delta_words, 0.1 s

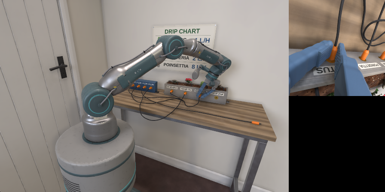R 360 387 953, -36 91 20, -81 -41 42, 10. Base. Camera 432, 0 37 93, 100 1 0

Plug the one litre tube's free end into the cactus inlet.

R right 3 down 1 away 8 tipaway 0 close 10 B500500500
